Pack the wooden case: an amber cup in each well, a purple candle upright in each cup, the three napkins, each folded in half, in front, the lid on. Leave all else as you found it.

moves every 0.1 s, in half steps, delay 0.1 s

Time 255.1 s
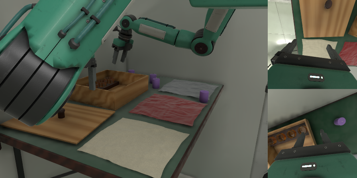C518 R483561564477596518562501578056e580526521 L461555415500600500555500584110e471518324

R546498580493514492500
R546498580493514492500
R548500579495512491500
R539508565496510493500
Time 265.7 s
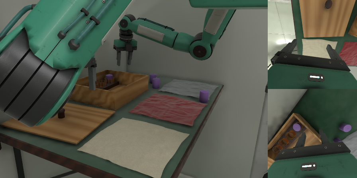C518 R493563554490598515586501551049e582532513 L461555415500600500555500584110e471518324

R589500530500472500500
R590500532500472500500
R591498531500474500500
R590500529500474500500
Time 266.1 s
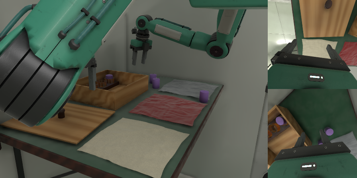C518 R512563561487598513573501568053e602530518 L461555415500600500555500584110e471518324

R584504526500476500500
R575512523500478500503
R550526517500486500500
R529540508501492497500
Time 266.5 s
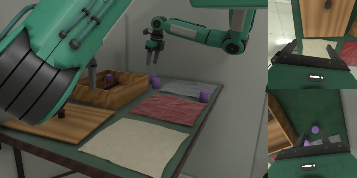C518 R528566566485598510562501579056e617526520 L461555415500600500555500584110e471518324

R509548504
R501550502
R497548499
R499542498
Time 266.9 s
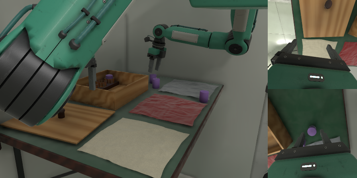C518 R528577567486599510561500579056e617527518 L461555415500600500555500584110e471518324

R499530498
R500518500
hold
hold
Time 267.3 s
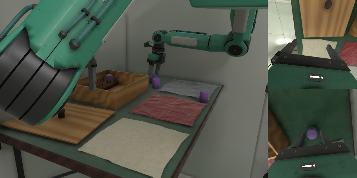C518 R528582567486599510561500579056e617528517 L461555415500600500555500584110e471518324

hold
hold
R501498497500500500497
hold
R502498499501500502497
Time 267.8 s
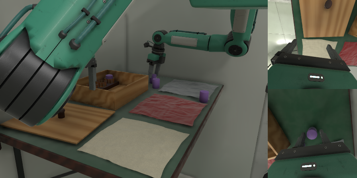C518 R528582567486599510561500579053e617528517 L461555415500600500555500584110e471518324

hold
R502498499500500500497
hold
R500498500500500500497
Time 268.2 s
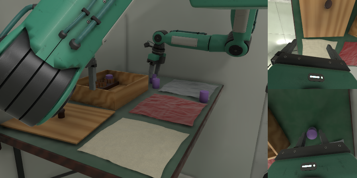C518 R528582567486598511561500579047e617528517 L461555415500600500555500584110e471518324

hold
R501498497500500500497
hold
R502498499500500500497
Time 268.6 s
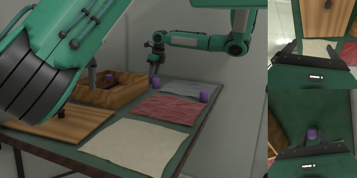C518 R528582567486598510561500579041e617528517 L461555415500600500555500584110e471518324

hold
R502498499500500500497
hold
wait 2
R503490498
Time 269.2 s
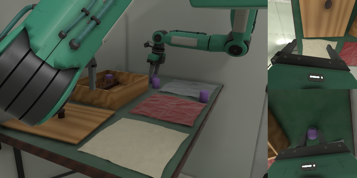C518 R528582567486598510561500579037e617528517 L461555415500600500555500584110e471518324

R503480498
R506462494
R508448493
R508436493
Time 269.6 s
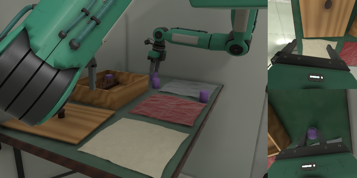C518 R529575567486598511561500579037e619527518 L461555415500600500555500584110e471518324

R508430493
R499428491
R490432487
R468452478500498500500
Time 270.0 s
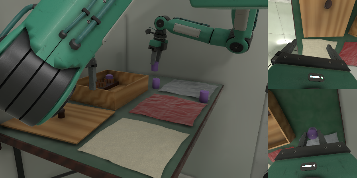C518 R529560565486598511561500579037e619525521 L461555415500600500555500584110e471518324

R446474469
R429488464500498500500
R422494461500496500500
R418496458
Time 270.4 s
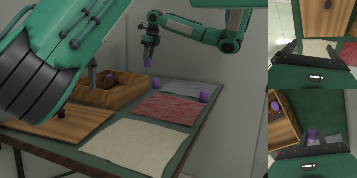C518 R515557558486599510559500581037e607527522 L461555415500600500555500584110e471518324

R420496457
R420498457498496501500
R420498457
R419498460501496502500
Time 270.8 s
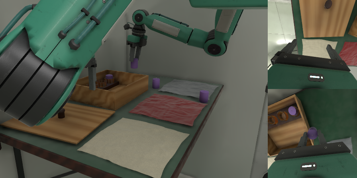C518 R497557549486599509557501582037e591529520 L461555415500600500555500584110e471518324

R422496461
R421496459500498500500
R420498457500496500500
R420498457
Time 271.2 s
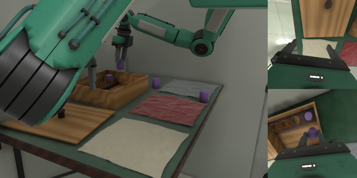C518 R479557540486599510556500583037e575528516 L461555415500600500555500584110e471518324

R424498460501496502500
R432506469
R443516476
R464530487
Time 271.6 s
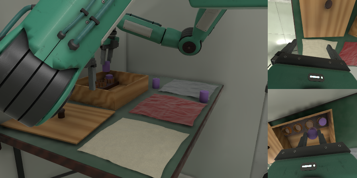C518 R464559533485598510554500584037e561526512 L461555415500600500555500584110e471518324

R482538497
R492540502
R498536504
R499526503
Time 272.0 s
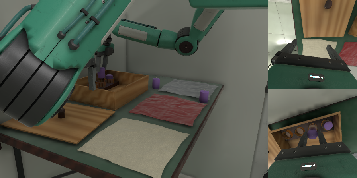C518 R461567533485598510554500584037e560526510 L461555415500600500555500584110e471518324

R500516500
hold
hold
R503498501
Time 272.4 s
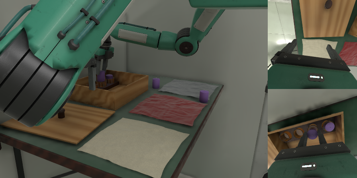C518 R461570533485598510554500584037e560527510 L461555415500600500555500584110e471518324

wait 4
R501500502
R501504502
R501506502
R502512499
